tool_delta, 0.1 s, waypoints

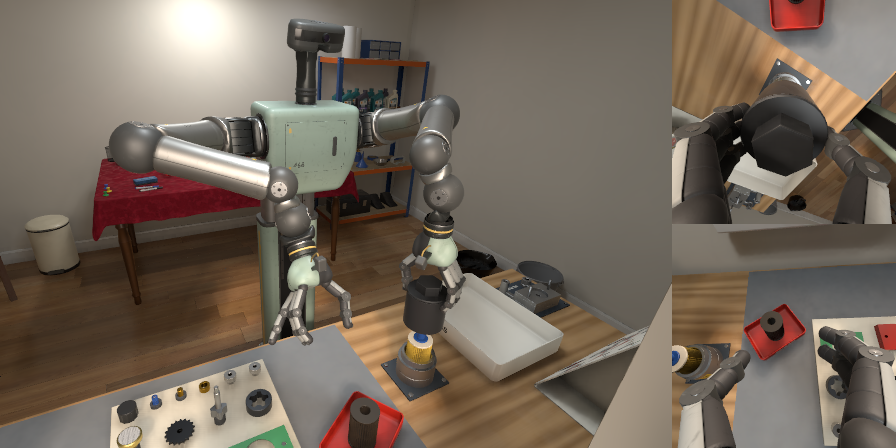R 2 491 575, 34 75 -58, -87 1 -50, 79, tips 0 -49 145, 23 47 147, 0 47 147, -23 102 129. L 225 467 675, 2 100 -1, -80 2 60, 84, tips 0 51 144, 23 -46 146, 0 -51 146, -23 -43 146. Base. Camera 710, 2 42 91, 100 -5 0

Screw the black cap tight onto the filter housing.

R500501500500500500501t500500500i500500500m500500500r500501500 L499500554500500500486t500457490i500524497m500524498r500524496 B500500500
